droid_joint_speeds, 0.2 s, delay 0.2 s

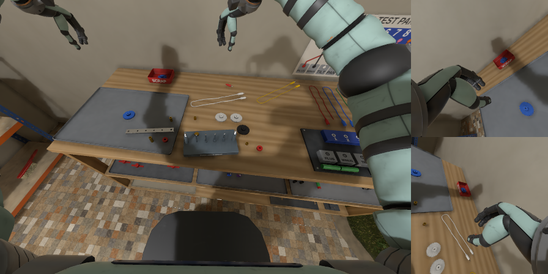R joints 99 37 -50 64 102 -94 46, 646 -62 348, 0 0 -100, 87 48 0, 30, tips 12 18 105, 20 61 105, 5 60 105. L joints 83 64 -33 57 97 -100 40, 651 424 349, 0 0 -100, -100 -6 0, 25, tips 13 -20 105, 20 -58 106, 5 -58 105. Torso joints 236. Base. Head 1 48. Camera 140 -2 549, 56 1 -83, 1 -100 0

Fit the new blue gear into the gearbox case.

[-0.02, 0.04, 0.01, 0.05, 0.01, 0.00, 0.01, 0.62, 0.000, 0.000, 0.000, 0.000, 0.000, 0.000, 0.000, 0.000, 0.000, 0.00, 0.01, -0.01, 0.05, 0.01, -0.02, 0.05, 0.68, 0.000, 0.000, 0.000, 0.000, 0.000, 0.000, 0.000, 0.000, 0.000, 0.000, 0.002, -0.002, 0.01, 0.00, 0.00]
